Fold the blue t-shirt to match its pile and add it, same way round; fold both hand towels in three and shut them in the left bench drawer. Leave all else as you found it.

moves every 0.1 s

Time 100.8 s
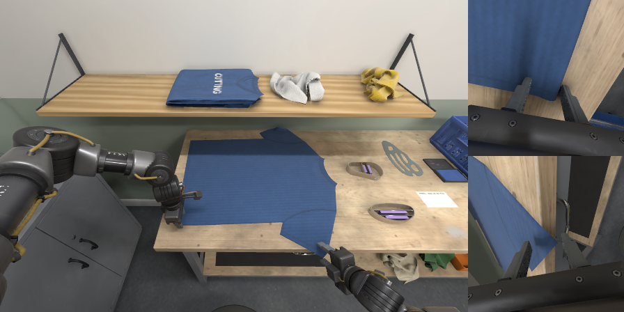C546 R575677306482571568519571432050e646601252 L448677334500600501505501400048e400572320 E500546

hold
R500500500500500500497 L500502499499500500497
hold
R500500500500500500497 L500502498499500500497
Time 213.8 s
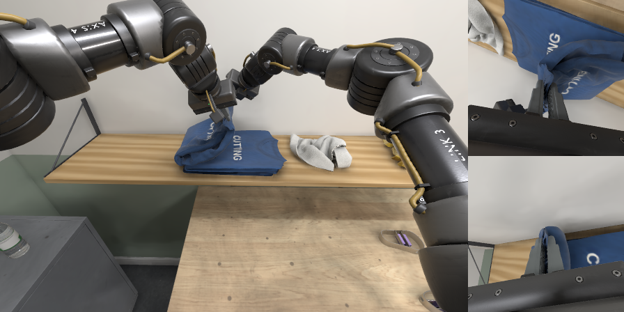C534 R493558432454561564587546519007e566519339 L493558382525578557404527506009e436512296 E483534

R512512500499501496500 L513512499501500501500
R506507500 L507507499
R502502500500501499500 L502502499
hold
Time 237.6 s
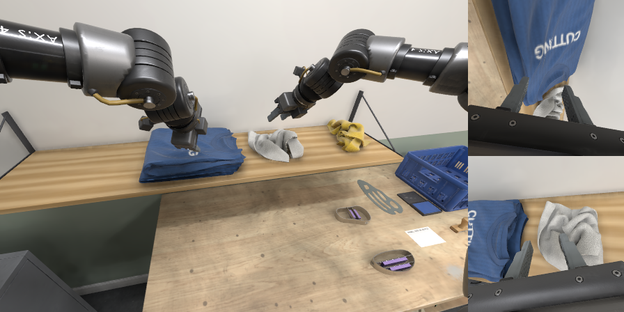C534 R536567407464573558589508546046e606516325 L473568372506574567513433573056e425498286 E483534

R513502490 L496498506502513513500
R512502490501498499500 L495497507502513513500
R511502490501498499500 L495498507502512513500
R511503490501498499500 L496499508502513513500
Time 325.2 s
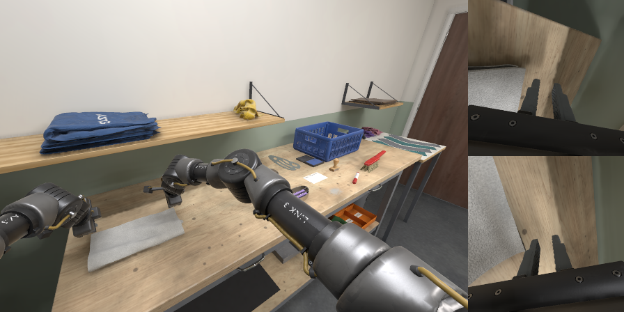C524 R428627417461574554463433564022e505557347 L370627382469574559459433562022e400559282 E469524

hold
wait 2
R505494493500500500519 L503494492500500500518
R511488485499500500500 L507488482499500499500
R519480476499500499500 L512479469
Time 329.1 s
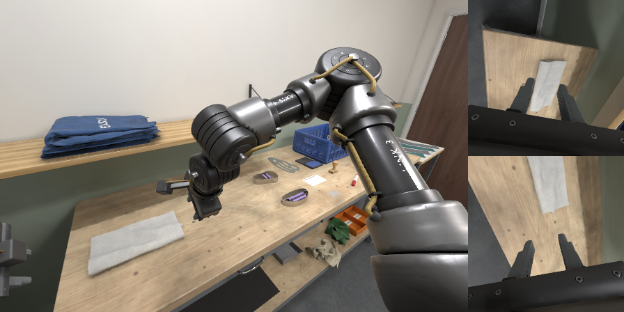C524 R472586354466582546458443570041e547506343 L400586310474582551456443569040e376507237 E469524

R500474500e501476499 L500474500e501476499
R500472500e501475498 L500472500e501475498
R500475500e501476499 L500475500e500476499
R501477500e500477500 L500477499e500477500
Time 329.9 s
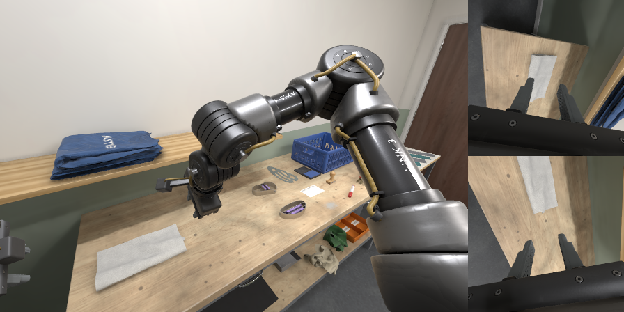C524 R471585354466582546458443570041e547505342 L400584310474582551456443569040e376507236 E469524

R500477500e500477500 L500477500e500477500
R500478500e499477500 L500478500e500478500
R500478500e499478500 L500479499e500478501
R500477500e500477500 L500477500e500477500
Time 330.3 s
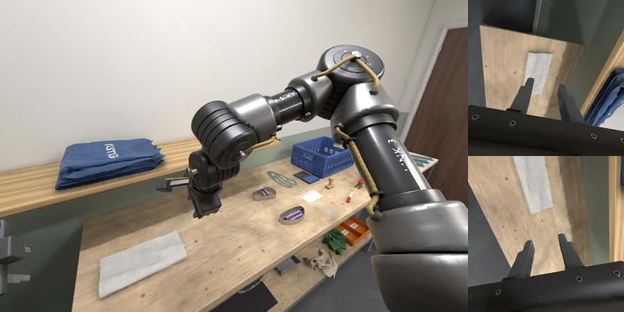C524 R471585354466582546458443570041e547505342 L400584310474582551456443569040e376507236 E469524

R501477499e500478500 L500477500e500477500
R501478499e500478500 L500477500e500478500
R500479500e499478500 L501478499e500479500
R500478500e499478500 L500478500e500478501
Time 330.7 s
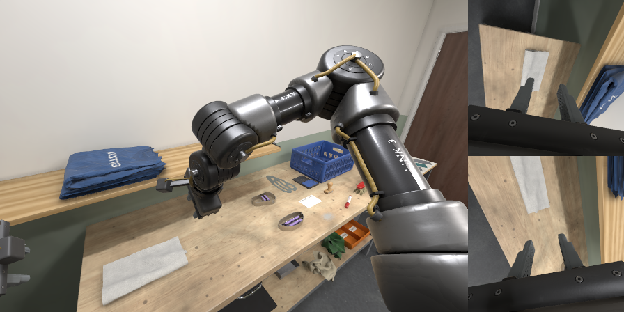C524 R472585354466582546458443570041e547505342 L400584310474582551456442569040e376507236 E469524

R500479500e499478501 L500480500e500478501
R500483500e498480502 L500484500e500480503
R500488500e498486501 L500488500e500486502
R500494500e499493501 L500494500e500494501
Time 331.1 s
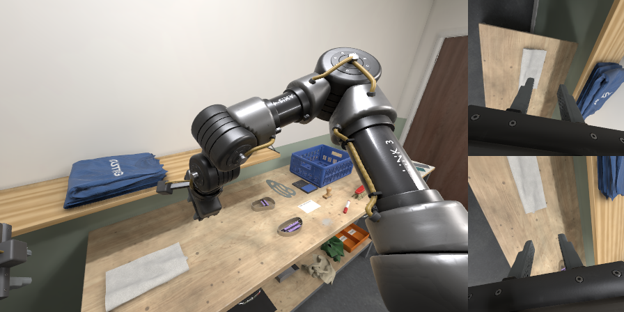C524 R472586354466582546458443570041e547506343 L400586310474582551456443569040e376507237 E469524

hold
hold
hold
hold
B500500499
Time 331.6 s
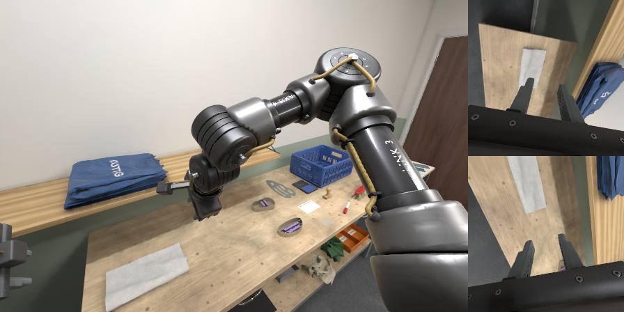C524 R472586354466582546458443570041e547506343 L400586310474582551456443569040e376507237 E469524

B500500494
B501500486
B501500476
R502500501 B502500467
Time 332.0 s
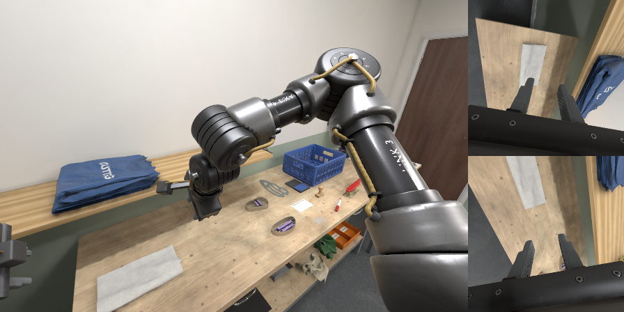C524 R472586354466582547458443570041e546506344 L400586310474582551456443569040e376507236 E469524

L502500502 B502500458
B503500451
L502499501 B503500444
R501500500 B503500437
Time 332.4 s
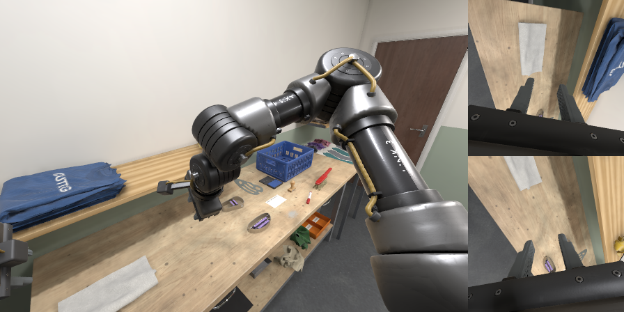C524 R472586354466582546458443570041e544506344 L400586310474582551456443569040e376508234 E469524

L501499500 B503500431
R502500500500501500500 B504500426
B504500422
L501500501 B504500419
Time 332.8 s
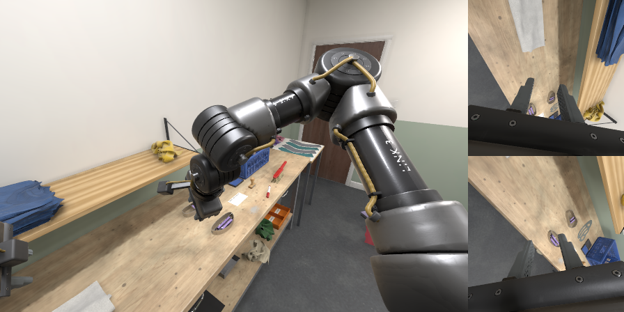C524 R472587354466582547459443571041e543506344 L400586310474582551456443569040e376507233 E469524

B505500417
B505500415
B505500415
B504500416
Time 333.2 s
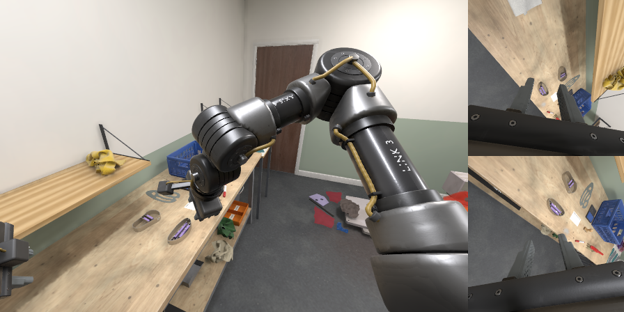C524 R472587354466582547458443571041e543506343 L400586310474582551456443569040e376507233 E469524

R501499499 L501499499 B504500418
B504500421
B504500426
B504500430
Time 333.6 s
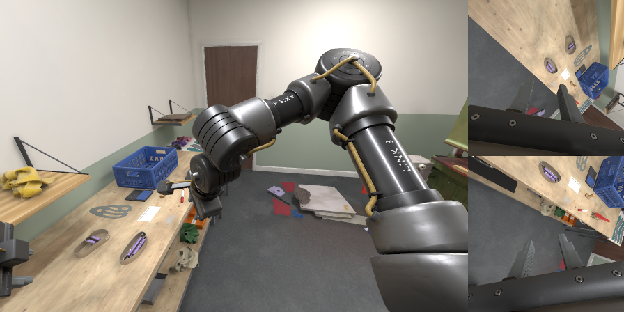C524 R472586354466582547459443571041e544506343 L400586310474582551456443569040e375507234 E469524

B504500435
B503500444
R499499499 B503500450
R499499499 B503500458
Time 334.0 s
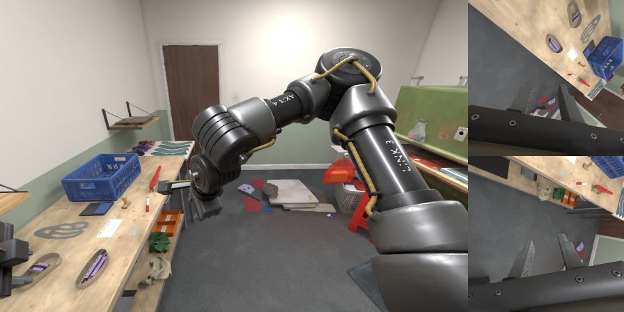C524 R472586354466582547459443571041e545506343 L400586310474582551456443569040e376507235 E469524

L499499498 B502500467
R498500499 B501500476
B501500485
R498500498500499500500 L498500498
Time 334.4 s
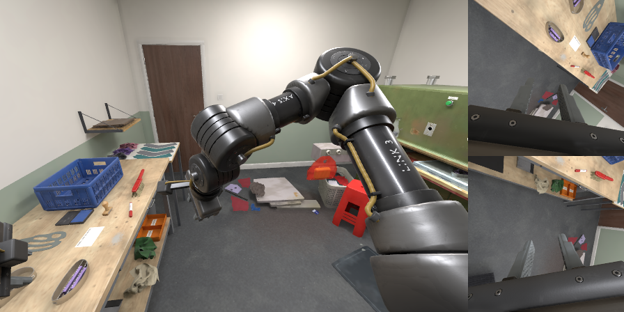C524 R472586354466582547458443571041e546506343 L400586310474582551456443569040e376507237 E469524

B505500499
B514500501
B526500500
L498502504 B536500500
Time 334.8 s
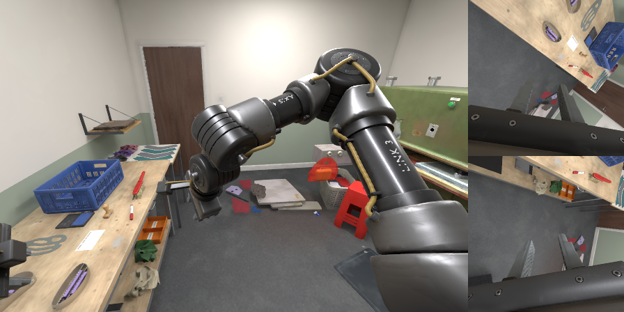C524 R471586354466581547458442570041e547507343 L399585310473581552457442569040e376508238 E469524

B544500499
B552500499
B559500500
B563500500
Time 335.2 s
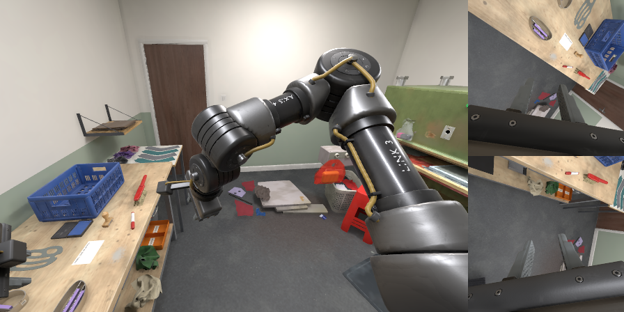C524 R471586354466582546458443570041e549506340 L400586310474582551456442569040e377507234 E469524

B566500500
B567500501
B566500501
B564500501
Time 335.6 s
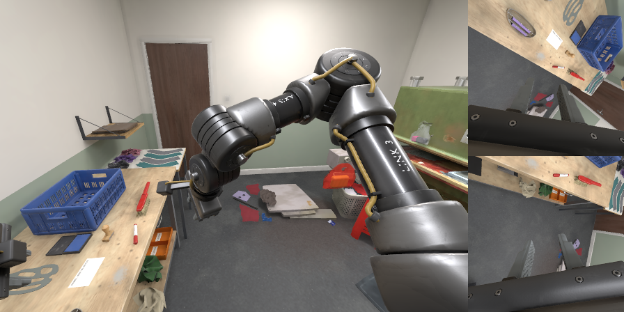C524 R472587354466582546458443570041e549506340 L400586310474582551456443569040e378507234 E469524

B559500501
B555500501
B547500500
B538500500
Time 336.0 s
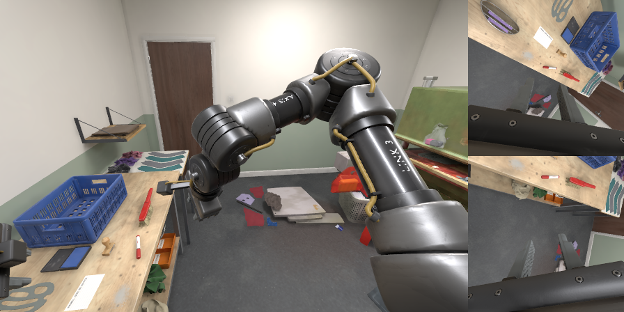C524 R472587354466582546458443570041e549506340 L400586309474582551456443569040e377507235 E469524

B528500500
B518500500
B508500501
B502500507
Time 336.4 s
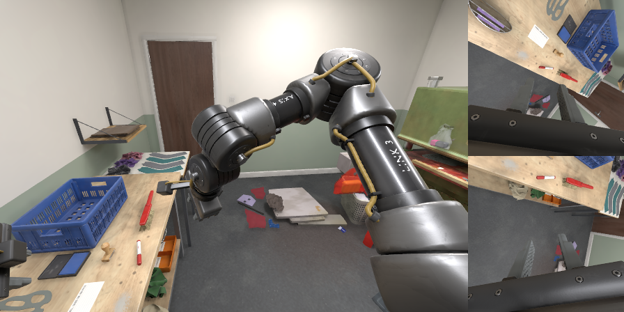C524 R472587354466582546458443570041e548506342 L400586309474582551456443569040e376507236 E469524

B502500518
B504500532
R496500501 B507500543
R494501502 L495503502 B508500553
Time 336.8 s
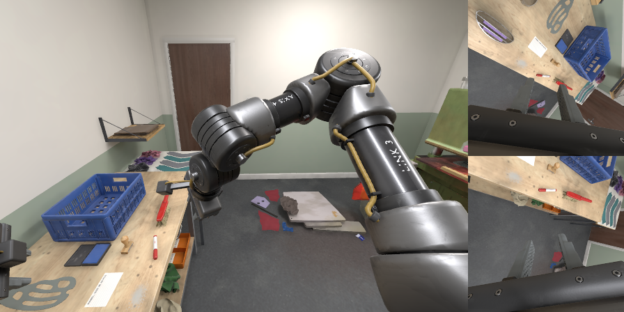C524 R471586354466582546458442570041e549506342 L399586310473582551456442569040e376507239 E469524

L495502501 B510500562
L498500498 B511501569
L501498496500499500500 B512501575
R500499497 B512501577
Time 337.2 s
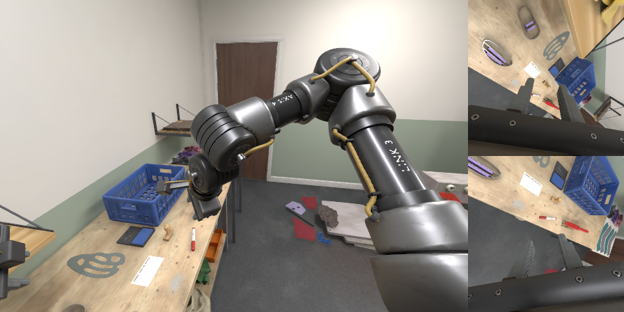C524 R471586354466582546458443570041e551506341 L399586309473582551456443569040e377507240 E469524

L500500499 B512501579
B512501577
B512501575
B511501570
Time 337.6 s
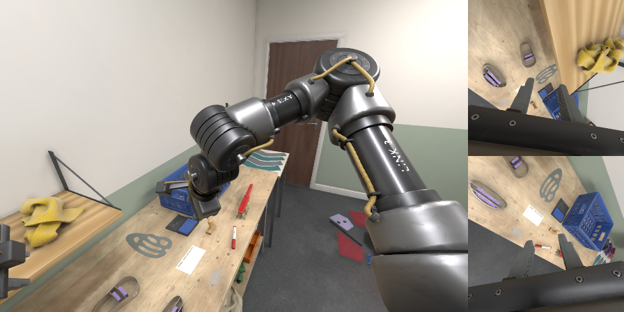C524 R471587354466582546458443570041e550506341 L399586309473582551456443569040e377507239 E469524

L501499499 B510501563
B508501554
R502499499 B506501542
R503499500500500500500 L502499500 B505500530
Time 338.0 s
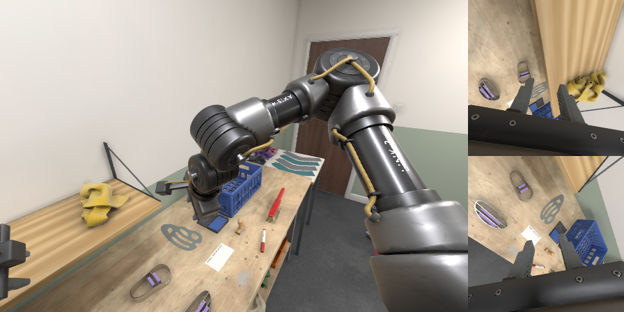C524 R471586354466582546458443570041e549506342 L400586309474582551456443569040e377507239 E469524

L503499501 B503500519
hold
R502500501 L502500502500501500500
L502499500
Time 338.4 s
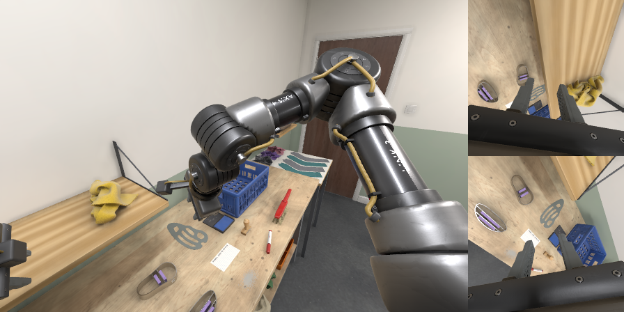C524 R471586354466582546458443570041e547506343 L400586310474582551456443569040e376508237 E469524

hold
hold
hold
hold
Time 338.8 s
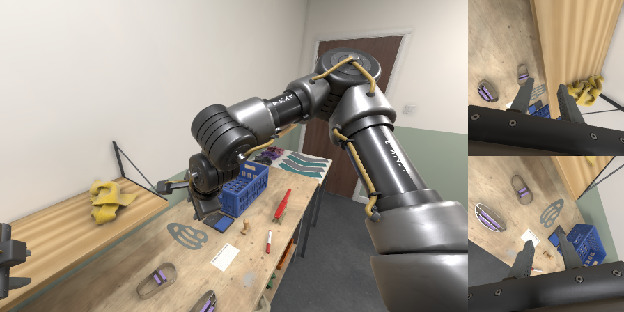C524 R471586354466582546458443570041e547506343 L400586310474582551456443569040e376508237 E469524

hold
R501500500
hold
hold
E512503
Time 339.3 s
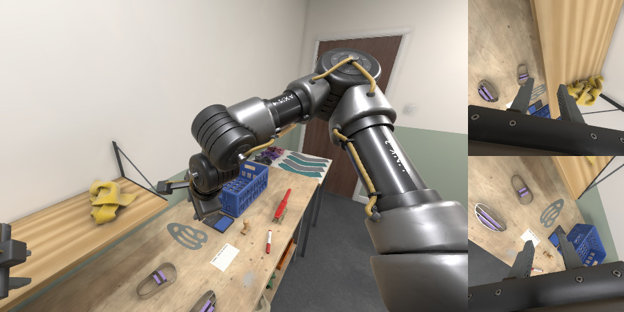C524 R471586354466582546458443570041e547506343 L400586310474582551456443569040e375508237 E469524

E538510
E572520
E601528
E614532
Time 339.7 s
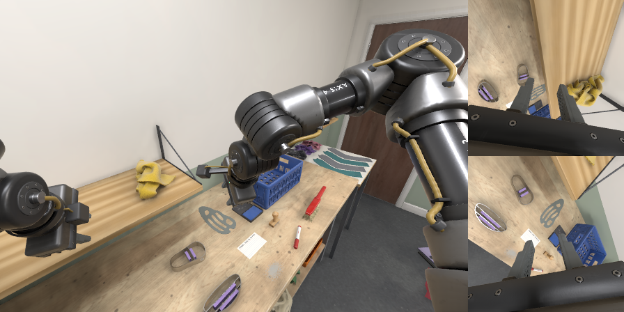C528 R502585358478582553476443578041e573505329 L422585331487582556474443578040e381506266 E482528

E607530
E581523
hold
hold
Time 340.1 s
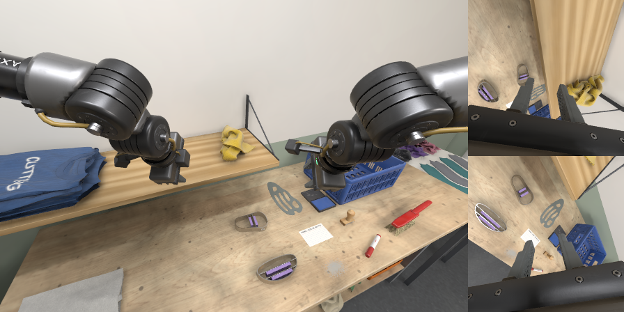C534 R551582348499582557507443582041e606502295 L467582354509582557505443582040e405504309 E504534

hold
hold
hold
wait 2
L501499502501504501494
